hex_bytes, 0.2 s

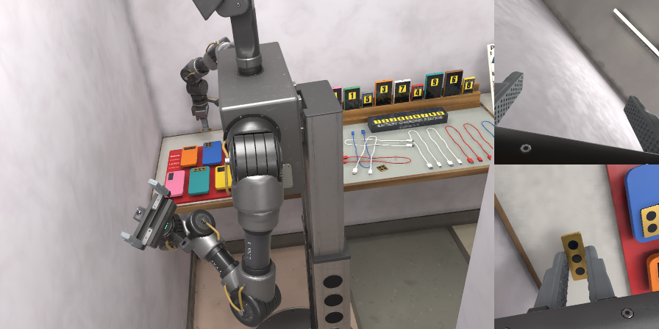R -327 1063 1841, 0 100 1, -2 1 -100, 19. L -298 601 735, -2 -83 -55, 47 -50 73, 110. Base. Camera 1972, -7 57 82, 99 13 0

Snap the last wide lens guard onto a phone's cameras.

6A2A097827F77FF79AFF8800800800800800800000800800800
